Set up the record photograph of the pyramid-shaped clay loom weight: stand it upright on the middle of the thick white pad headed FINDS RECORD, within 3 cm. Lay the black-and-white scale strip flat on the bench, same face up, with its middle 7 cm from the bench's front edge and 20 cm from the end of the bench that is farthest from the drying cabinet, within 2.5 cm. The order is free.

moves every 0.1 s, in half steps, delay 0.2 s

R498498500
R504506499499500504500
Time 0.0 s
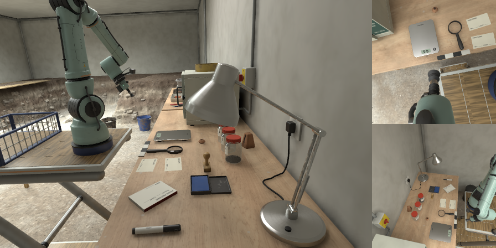C517 R427547552552585499500499400040e392442485

R515518499500500508500
R525534495502500513500
R534548490501500516500
R538562483501500518500
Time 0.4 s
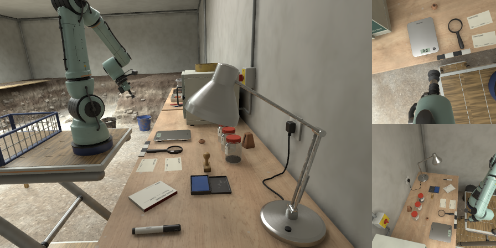C517 R430552551547588499500499400040e395442488

R539574477500500520500
R536580470500500520500
R529582465500500520500
R522582459502500523500
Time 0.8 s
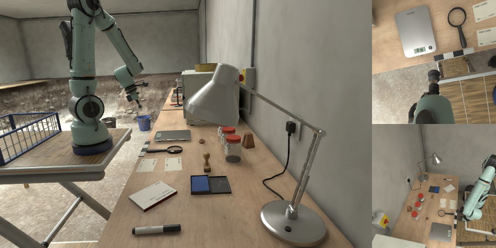C517 R439568547533594499500499400040e409444497

R516582456502500523500
R511580453500500520500
R505580452500500520500
R499574453500500520500
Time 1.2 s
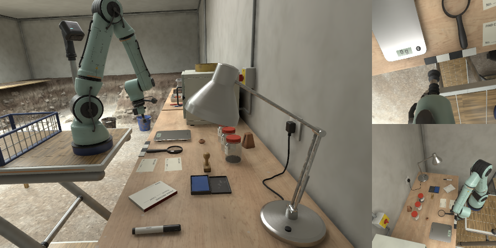C517 R444587537517599499500499400040e429451506

R493564454501500518500
R491550462502500513500
R491534474500500508500
R491518484499500506500
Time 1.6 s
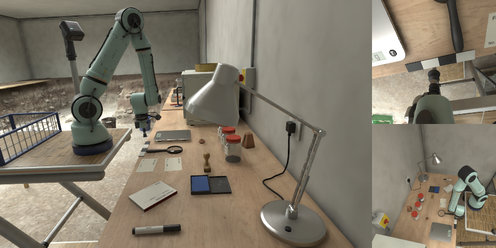C517 R443601527503600500500500400040e446461511

hold
hold
hold
hold
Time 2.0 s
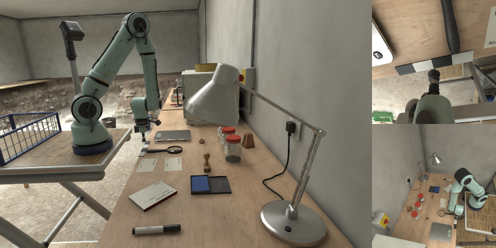C517 R442604525500600500500500400040e449463512

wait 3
R498506502
R497516504
R499526504
R498532502500500500460
R498532502
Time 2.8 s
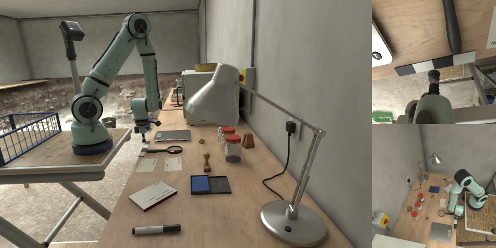C517 R442607526500600500500500400040e450466518

R498528500
R498520500
R498512500
R500506500
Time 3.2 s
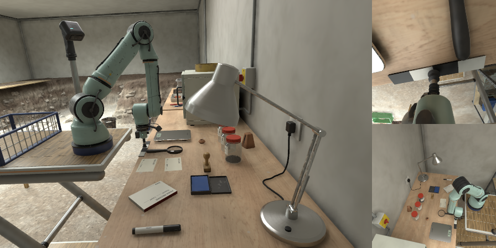C517 R442614526500600500500500400000e451473528

hold
hold
R500488500
R504470499
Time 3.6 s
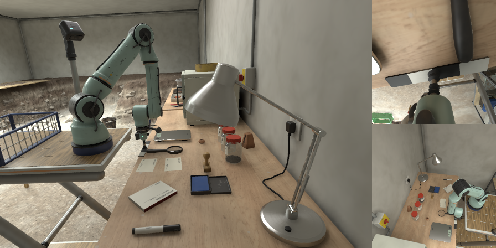C517 R442615526500600500500500400000e451473529

R514450492500498500500
R529436487500496500500
R545434478500494500500e509456347
R557440470502492500500e499468357
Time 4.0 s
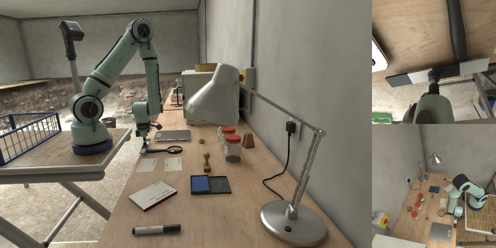C517 R444607525500600500502500400000e452464509

R565448459502490500500
R573456449500490500500
R577462437502488498500
R576468431505488497500
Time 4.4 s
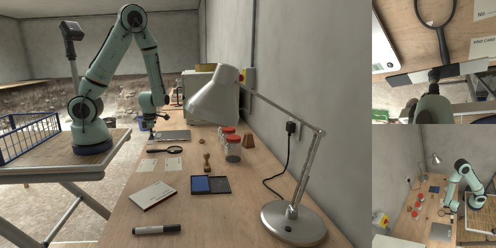C517 R458594517500600500508500400000e451459480

R569476426510488490500
R562482422518486483500
R556484421519486477500
R548488420517488473500
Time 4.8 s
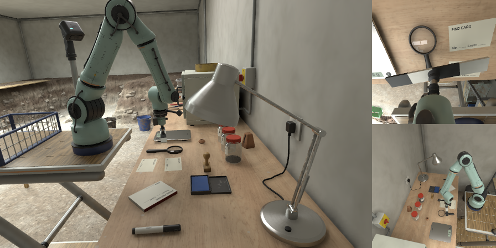C517 R474588502505600506518505402000e445459456

R540490416513488472500
R535492411508488471500
R528494408504488468500
R520496404500488467500
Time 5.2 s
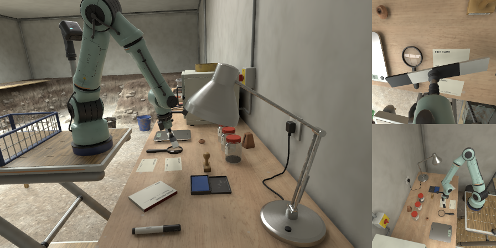C517 R485585483523595519530512405000e435463434

R513498399495488471500
R505500399491490472500
R495502399486490477500
R487504398480490486500
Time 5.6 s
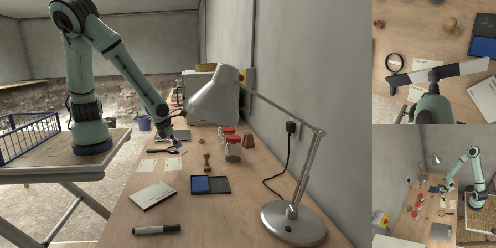C517 R489585461543588522541503409000e421468418

R479506396476490495500
R470506401475490503500e440514472
R460510403475492512500e440516474
R453512407476490520500
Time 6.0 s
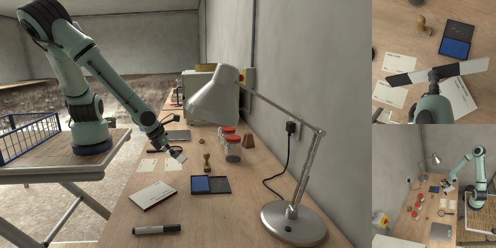C517 R486587438549586512548485413000e406472409

R446516410479490525500
R440520417484490530500
R435526423488490532500
R432532430492488533500
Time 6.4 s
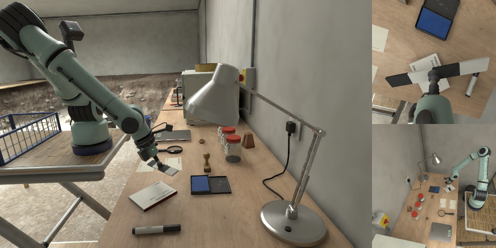C517 R475590417535594500557479420000e394478402

R432542440498488532500
R440550454501490529500
R457550469502494523500
R478544488501496516500
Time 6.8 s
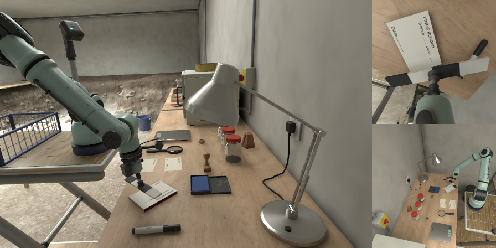C517 R460599402511599499567492427000e389486396

R491528496500496510500
hold
hold
hold
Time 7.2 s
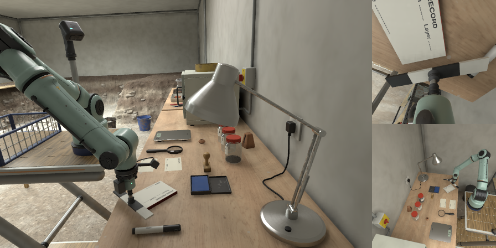C517 R455607398500600500570500429000e393490393

R500498502
hold
R499498504
hold
R500498502
hold
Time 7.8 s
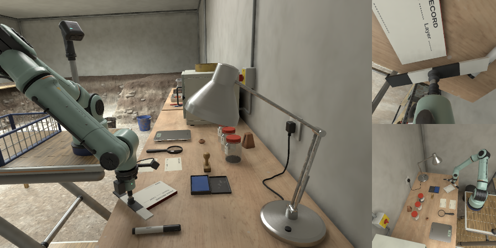C517 R456607399500600500570500429000e393490393

hold
R499508504
R499520506
R499526504
R500526502
R500520502
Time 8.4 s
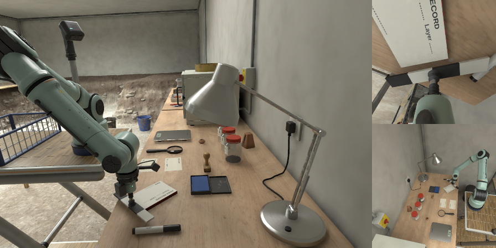C517 R456611399500600500570500429000e395492392

R500512502
R498506502
hold
hold
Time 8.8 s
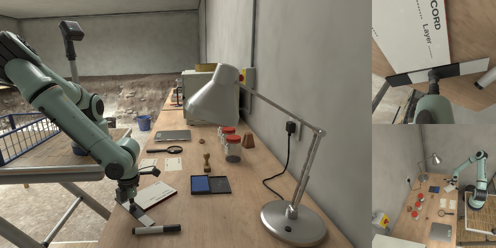C517 R456615399500600500570500429000e397495391

hold
R500500502500500500530
hold
hold
hold
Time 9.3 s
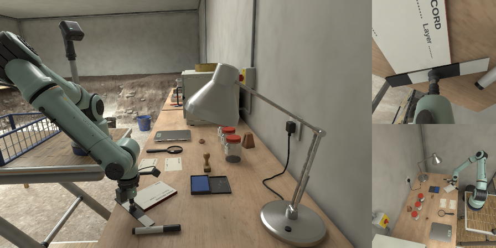C517 R456615400500600500570500429000e397495391

hold
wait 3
R500490502
R500478502
R503462505499500496500
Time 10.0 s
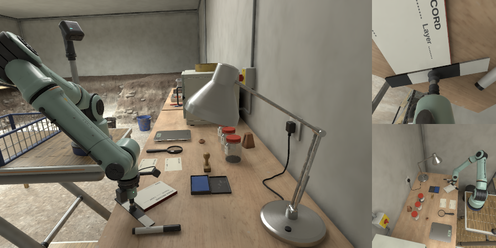C517 R456615399500600500570500429040e397494391

R509442506498498491500
R524428515496496487500
R542420524496496481500
R554426535495494475500
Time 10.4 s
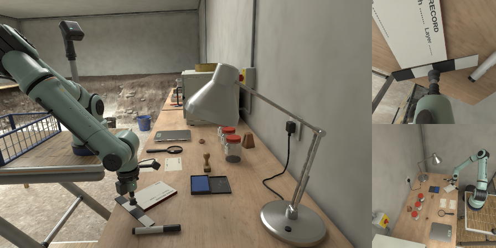C517 R458605400504600499571496430040e393486396

R561438542495494471500e497470524
R570448550496494467500e507478518
R575456555499492465500e519482516
R576462559502492468500
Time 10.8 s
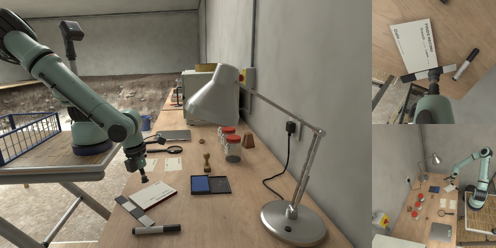C517 R471590408524597495571479433040e392478402

R576466559504490470500
R578470562507490473500
R577472566508490479500
R577474568509490485500
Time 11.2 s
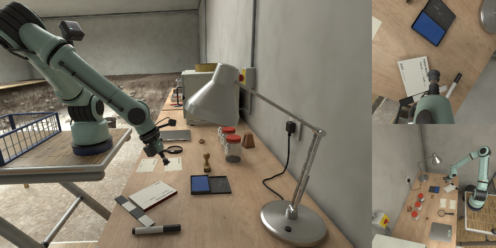C517 R488582421547588500569463438040e401476404

R577478568507488493500
R575480567507488497500
R574480569506488499500
R574480571506488499500
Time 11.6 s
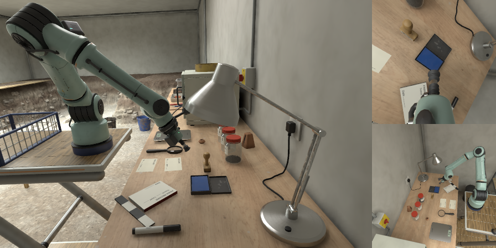C517 R506577436554584509571461441040e414479404

R572484573506490499500
R572484573506490499500
R571484575506488499500
R571486575505488497500
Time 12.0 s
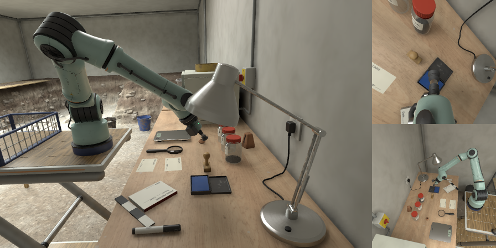C517 R523574451553583518576464446040e430486404

R571488575505490497500
R569488576504490499500
R567490576504490499500
R567492578502490502500
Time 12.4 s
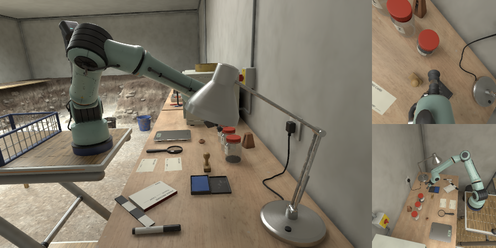C517 R540571468551582526580465451040e447493409

R566492580499490506500
R566494580496490511500
R564498579490492519500
R563500583486492522500
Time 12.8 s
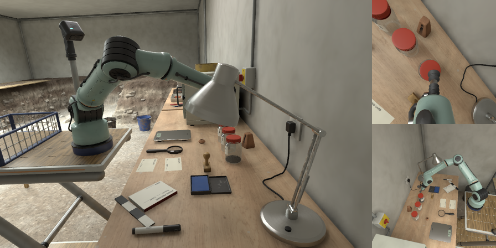C517 R555570485546584530585469457040e465501419

R562504583481492523500
R560514583479492525500
R555522584477494526500
R547536574477496524500
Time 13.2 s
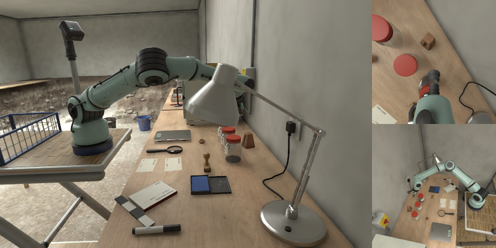C517 R570571503528593522592480466040e484509444

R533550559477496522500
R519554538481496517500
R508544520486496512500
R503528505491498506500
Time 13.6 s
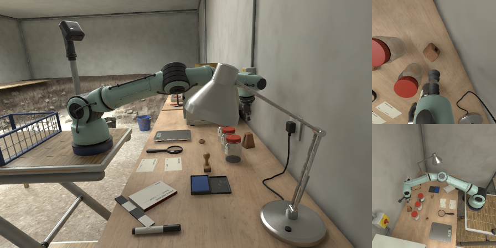C517 R579581518509599506596493472040e495523472

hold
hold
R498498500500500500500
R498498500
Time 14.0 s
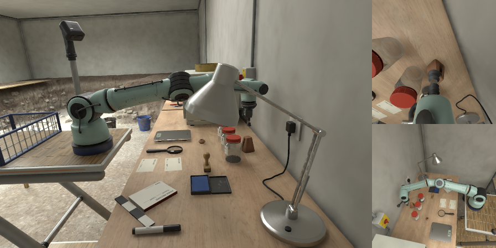C517 R580586519505600501596496474040e496527477

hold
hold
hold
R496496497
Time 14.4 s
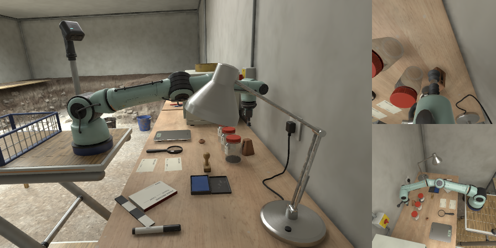C517 R580587519504600501596496474040e496527477

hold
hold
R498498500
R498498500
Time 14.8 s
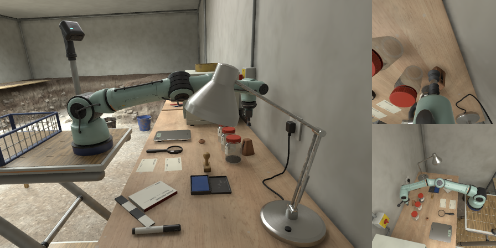C517 R580586519504600501596496474040e496527476

hold
R494496489
R490494476500500502500
R487492463
R482494454500500502500
R479496441499500504500
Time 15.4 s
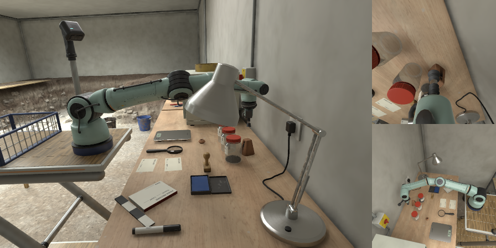C517 R578586514504600501596497474040e495525471

R478502435
R481518441500500502500
R486534457499500504460
R490540478
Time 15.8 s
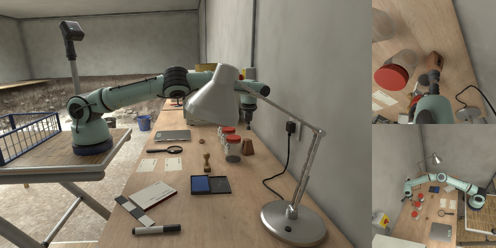C517 R574588501502600500597498474040e492521459

R496538491
R498530500
R498518502
R498506502
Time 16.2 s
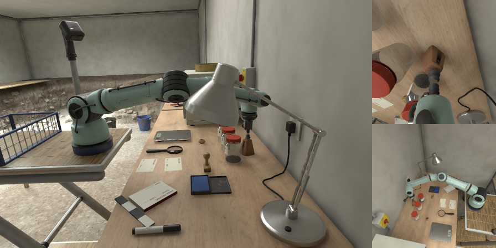C517 R573596497500600500597500474000e493526457

hold
hold
R498488502
R498470502
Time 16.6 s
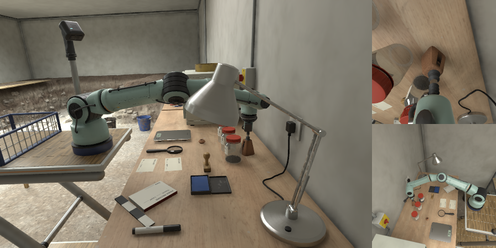C517 R573597497500600500597500474000e493526457

R498442500
R498420500
R496404497
R495394495
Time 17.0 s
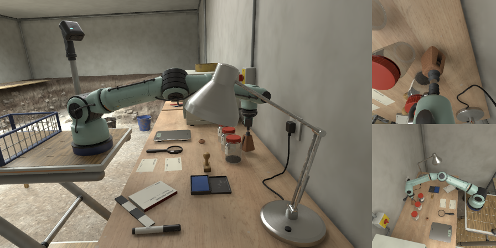C517 R573586497500600500597500474000e492520457

R488392488
R477396479
R458410465
R440430454
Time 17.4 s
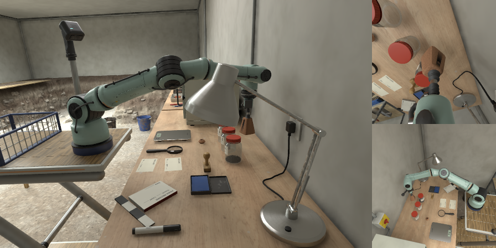C517 R571564494500600500596500474000e487508455

R427458443e438432431
R418480440
R412496436
R412506436
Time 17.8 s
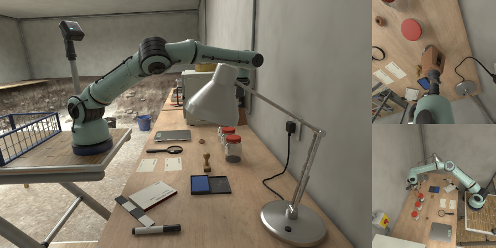C517 R555554482500600500597500474000e474494440

R414512439
R414514439
R414516439
R416518439
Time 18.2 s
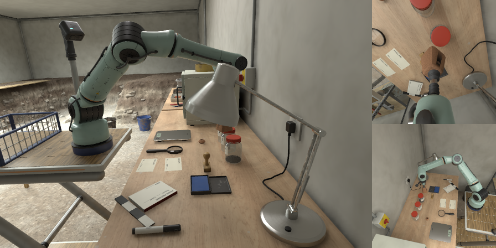C517 R536557468500600500597500474000e457485425

R416520439
R416520439
R416522439
R418524441
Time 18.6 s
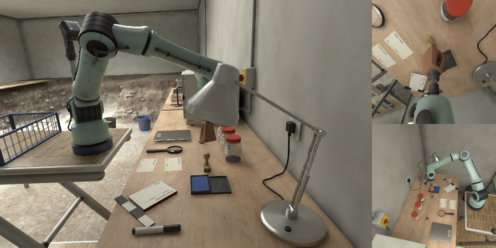C517 R518562454500600500596500474000e440481414

R418524441
R418524440
R416526441
R418528441
